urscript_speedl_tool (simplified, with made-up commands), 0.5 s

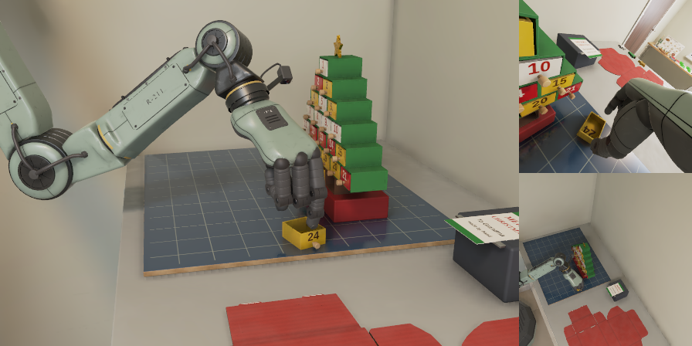R 50 299 744, 10 99 6, 53 0 -85, 37, tips 20 18 149, 19 95 150, 8 53 90, -13 48 79. Base. Camera 363, 0 31 95, 100 1 0

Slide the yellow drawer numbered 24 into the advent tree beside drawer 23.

speedl(in_tool([0.010, 0.017, 0.000, 0.22, 0.33, -1.01]), a=5)
rq_move(188)
set_thumb([-0.001, 0.003, 0.000])
set_index([0.000, -0.004, 0.000])
set_middle([-0.002, 0.000, 0.000])
set_ring([0.000, 0.000, 0.002])
set_base([0.000, 0.000, 0.000])
